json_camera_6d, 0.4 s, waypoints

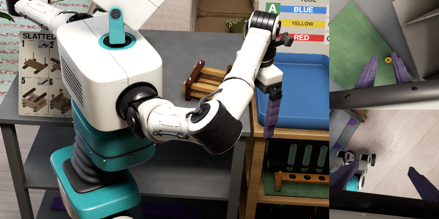R 221 19 1378, 0 80 60, 45 54 -71, 128. L -214 -237 2101, 1 80 60, -36 56 -74, 36. Base. Camera 2033, 0 -80 -60
{"right": {"position": [0.221, 0.019, 1.378], "rotation": [0.895, -0.269, 0.357, 0.447, 0.540, -0.713], "gripper": 0.128}, "left": {"position": [-0.214, -0.237, 2.101], "rotation": [0.934, 0.208, -0.290, -0.357, 0.565, -0.744], "gripper": 0.036}, "base": [0.000, 0.000, 0.000]}

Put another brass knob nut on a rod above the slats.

{"right": {"position": [0.221, 0.019, 1.378], "rotation": [0.895, -0.269, 0.357, 0.447, 0.540, -0.713], "gripper": 0.128}, "left": {"position": [-0.264, -0.205, 2.135], "rotation": [1.000, -0.009, 0.016, 0.018, 0.605, -0.796], "gripper": 0.036}, "base": [0.000, 0.000, 0.000]}
